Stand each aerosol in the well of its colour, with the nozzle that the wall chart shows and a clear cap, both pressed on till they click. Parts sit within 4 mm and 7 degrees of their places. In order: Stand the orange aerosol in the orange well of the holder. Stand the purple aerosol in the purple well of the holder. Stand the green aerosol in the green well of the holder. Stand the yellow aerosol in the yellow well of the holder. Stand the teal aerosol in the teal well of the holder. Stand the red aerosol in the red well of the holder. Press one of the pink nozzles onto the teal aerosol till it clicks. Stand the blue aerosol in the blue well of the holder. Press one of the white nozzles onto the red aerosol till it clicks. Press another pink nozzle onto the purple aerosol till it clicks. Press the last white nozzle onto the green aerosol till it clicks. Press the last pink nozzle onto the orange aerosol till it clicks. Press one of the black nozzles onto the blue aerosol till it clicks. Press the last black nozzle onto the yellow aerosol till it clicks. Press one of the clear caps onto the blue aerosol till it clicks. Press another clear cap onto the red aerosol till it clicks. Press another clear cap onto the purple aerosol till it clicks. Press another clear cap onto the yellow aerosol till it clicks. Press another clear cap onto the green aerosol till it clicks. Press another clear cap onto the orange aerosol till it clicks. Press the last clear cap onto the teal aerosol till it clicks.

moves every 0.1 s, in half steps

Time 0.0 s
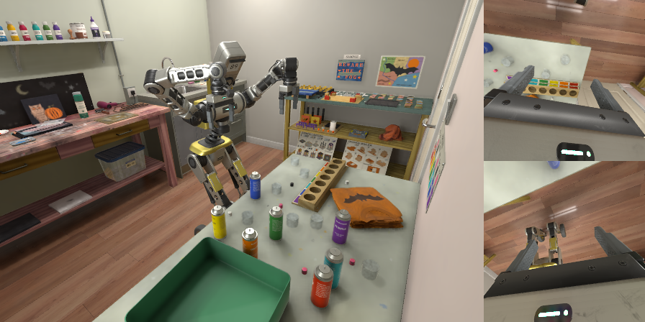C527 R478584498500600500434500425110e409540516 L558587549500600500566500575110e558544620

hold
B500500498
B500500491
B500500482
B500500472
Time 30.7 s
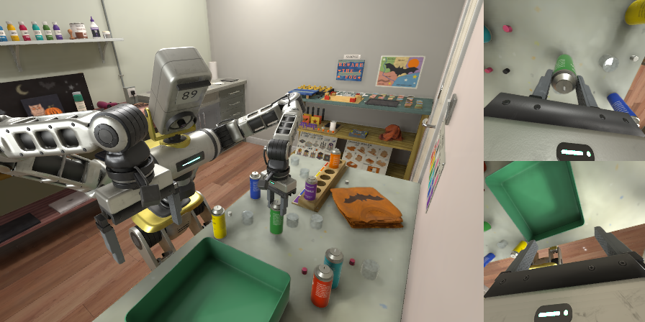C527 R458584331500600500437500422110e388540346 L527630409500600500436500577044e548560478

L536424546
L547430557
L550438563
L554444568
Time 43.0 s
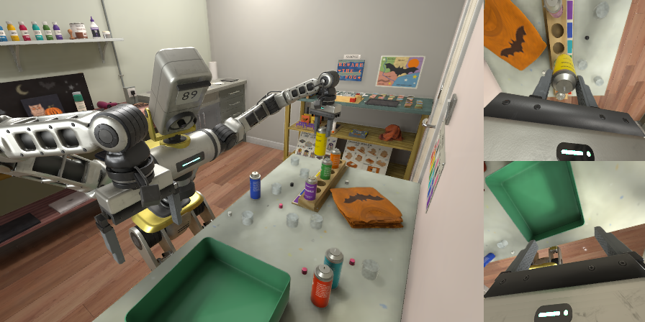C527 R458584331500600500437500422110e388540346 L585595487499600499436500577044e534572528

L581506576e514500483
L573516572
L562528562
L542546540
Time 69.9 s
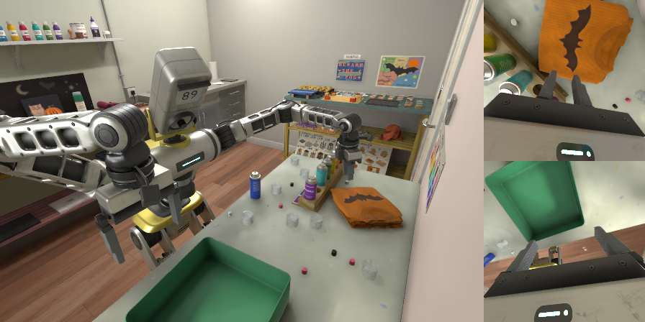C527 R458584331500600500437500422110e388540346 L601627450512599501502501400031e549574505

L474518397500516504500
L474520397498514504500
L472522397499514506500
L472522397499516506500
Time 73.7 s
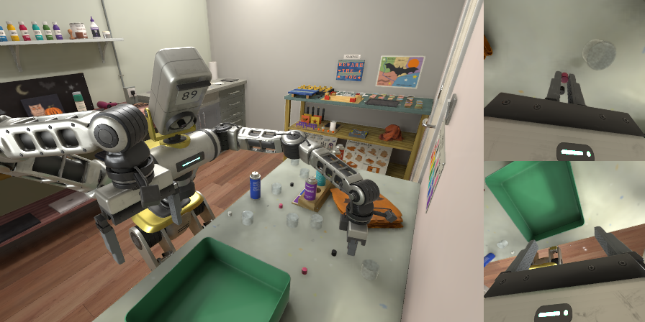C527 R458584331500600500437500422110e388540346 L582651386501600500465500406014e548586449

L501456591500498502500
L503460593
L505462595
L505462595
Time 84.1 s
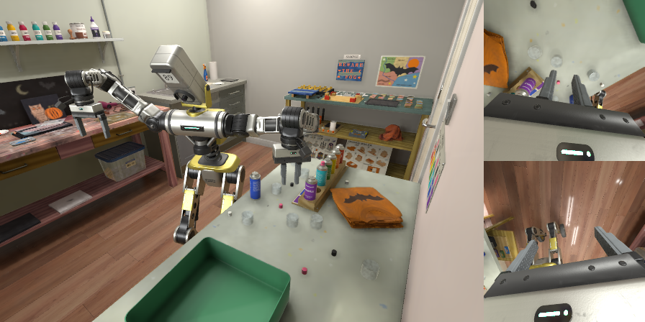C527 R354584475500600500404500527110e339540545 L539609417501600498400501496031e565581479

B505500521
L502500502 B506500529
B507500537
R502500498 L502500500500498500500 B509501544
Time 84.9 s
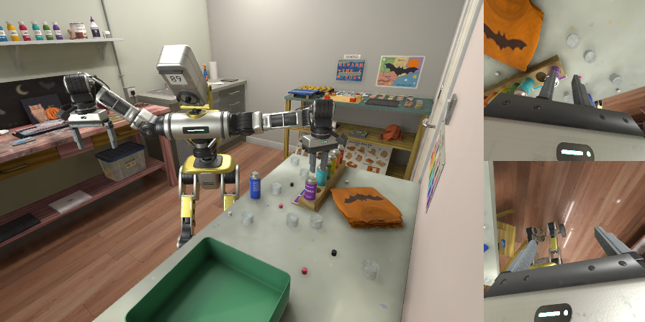C527 R372584445500600500400500502110e341540509 L566609436501600498404501470031e576581503

B515501572
L502502502 B516501575
R500500498 B517501578
B517501581
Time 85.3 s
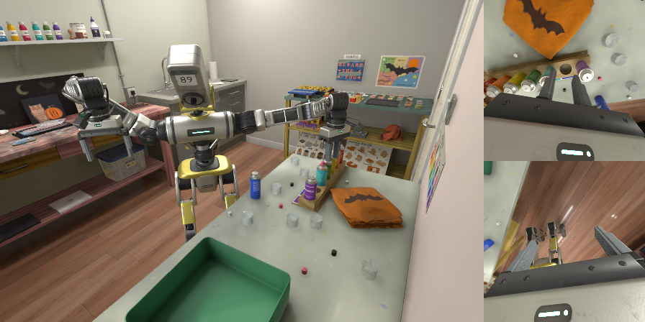C527 R398584420500600500403500477110e349540478 L588609461502600498415500447031e580581526

B517501583
B517502583
B517502582
B517501581
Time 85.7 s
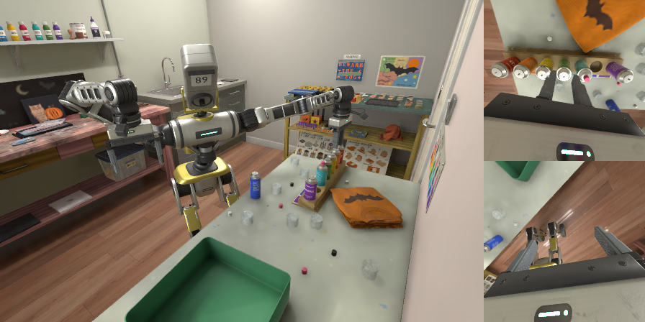C527 R429584404500600500412500453110e367540448 L602609491502600499431500428031e578581551

B517501579
B516501576
B516501573
R500500502 B515501569
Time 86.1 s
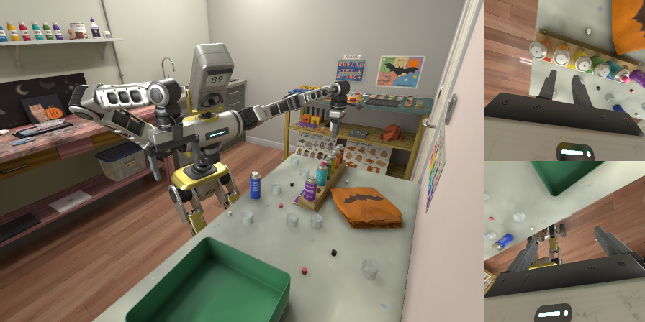C527 R459584396500600500425500434110e390540424 L608609520502600499449500414031e571581574

B513501564
B512501559
B511500553
L500500498 B510500546
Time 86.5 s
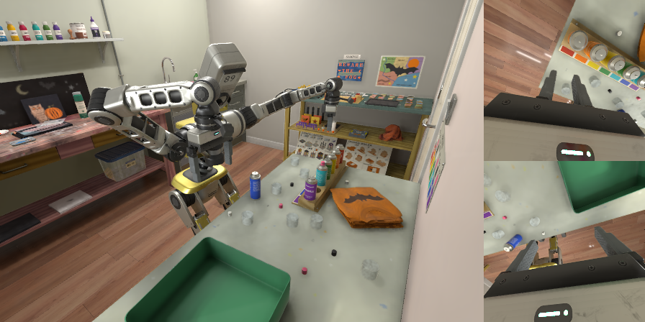C527 R481584395500600500436500423110e411540410 L609609540502600499463500407031e562581590

B508500538
R498500500 B506500531
B505500524
L500498498 B504500516
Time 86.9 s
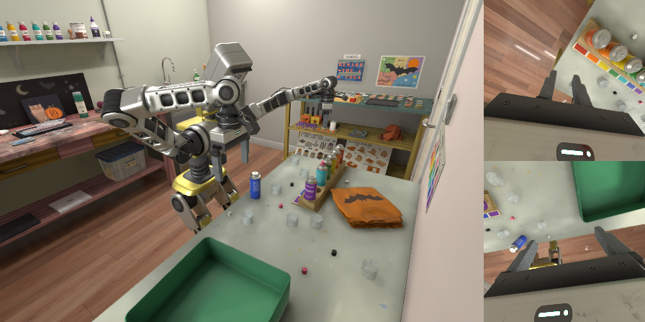C527 R495584395500600500444500417110e423540403 L607609554502600500474500404031e556581598

R498500500 B502500507
L500500498
hold
hold
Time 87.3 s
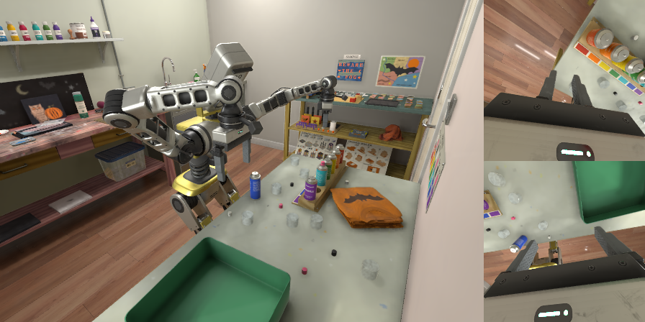C527 R495584395500600500445500417110e425540403 L607609554502600500474501403031e555581598

hold
hold
L494498495500500500531
L483496486
L458496462500498500500
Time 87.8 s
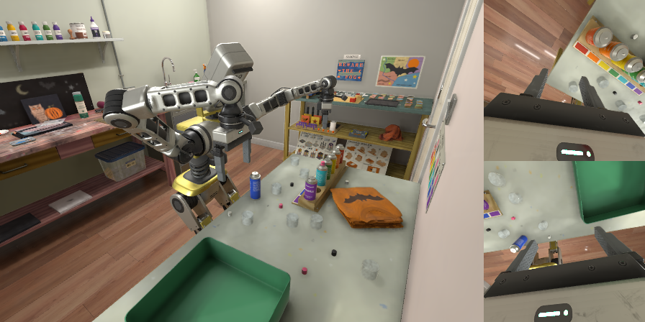C527 R496584395500600500445500417110e425540403 L605609553502600500474501403062e555581599

L432498439500496500500
L421502430500496500500
L421504428500496502500
L421506428500496502500
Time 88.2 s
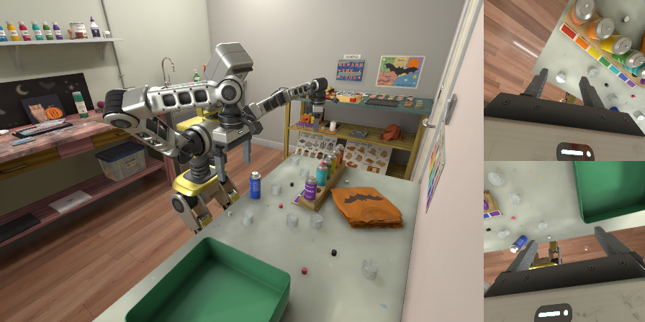C527 R495584395500600500445500417110e425540403 L592609541503600500477501403062e556580597

L419508428500496502500e512472479
L419508428498496502500
L419508428498496502500
L419510428500496502500
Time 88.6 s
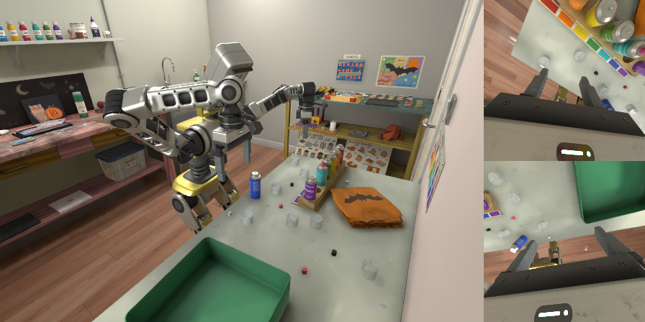C527 R496584395500600500445500417110e425540403 L572611523502600500480501402062e559574592

L419508426500496502500
L419508426498496502500
L419510428498496502500e519450430
L419510428500496502500e516446419
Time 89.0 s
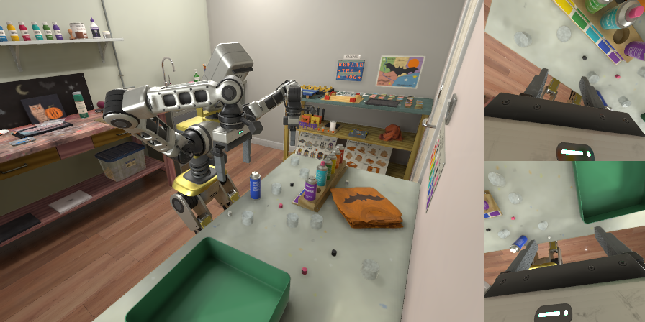C527 R496584395500600500445500417110e425540403 L555613507502600500483501402062e565564578

L421510428500496502500e513448409
L421512426498496502500e508454402
L419512426498496502500e500456398
L419512428500496502500
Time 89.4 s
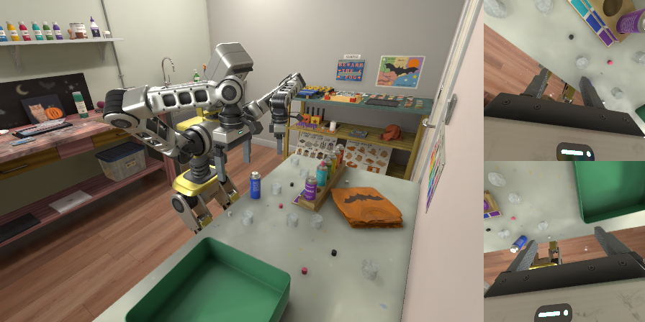C527 R496584395500600500445500417110e425540403 L538615492501600500486501401062e566554557

L419512426500496502500
L419514426498496502500
L421514428498496502500
L428516435498496502500
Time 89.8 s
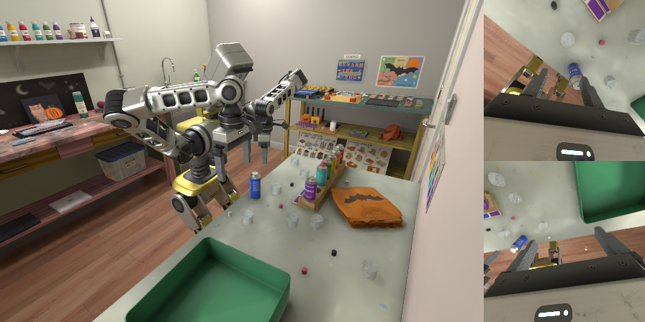C527 R496584395500600500445500417110e425540403 L523618479501600501488501401062e562547533

L439516444
L463516464
L485514486
L498512498
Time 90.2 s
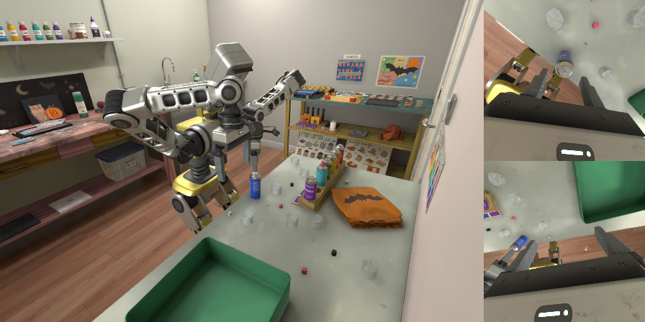C527 R495584395500600500445500417110e425540403 L512621469500600500490500401062e557547521

L500510500
hold
hold
hold
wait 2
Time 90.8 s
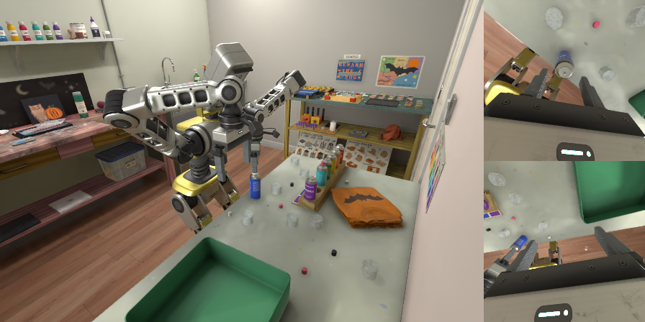C527 R496584395500600500445500417110e425540403 L512623469500600500490500401062e557547521

L500532500500498500500
L500562498
L498566498
L498550500
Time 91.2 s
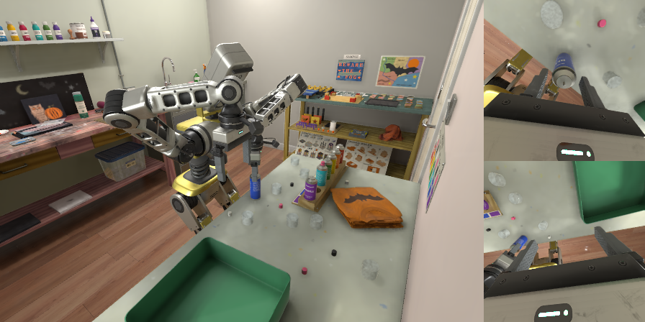C527 R496584395500600500445500417110e425540403 L512633468500600500491500400062e558550517

L500526502
L500508502
hold
L500500500500500500466
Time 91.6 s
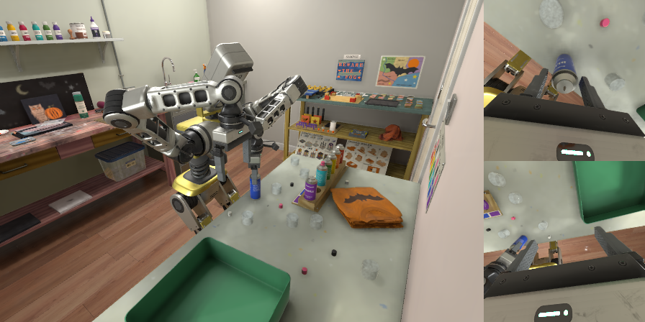C527 R496584395500600500445500417110e425540403 L512636469500600500491500400062e558551515

hold
hold
hold
L502498498
L508490499
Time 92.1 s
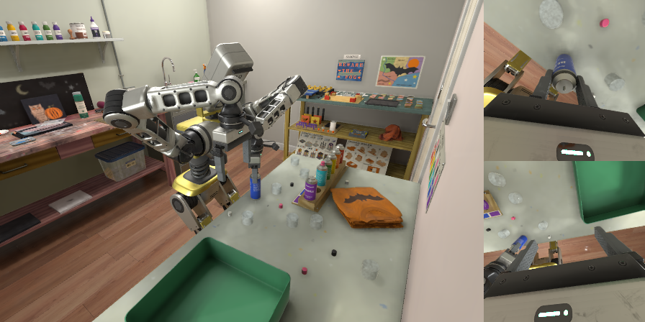C527 R496584395500600500445500417110e425540403 L512636468500600500491500400044e558552515

L518476500500498500500
L538454498500494500500
L559436498500492500500
L570430499500492500500
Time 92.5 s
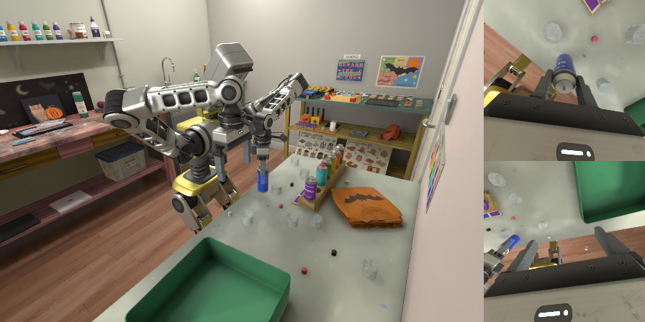C527 R496584395500600500445500417110e425540403 L522625468500600500495500400044e561550523

L575432497500492500500
L577436498500492500500
L579438498500490500500e504492541
L579440498500490500500
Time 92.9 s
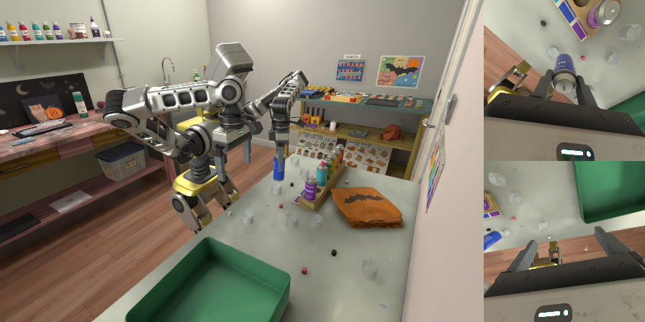C527 R496584395500600500445500417110e425540403 L539611468499600500502500400044e563549534

L581442496500490498500
L585448496500490498500
L587452497500490500500
L589462499500490500500
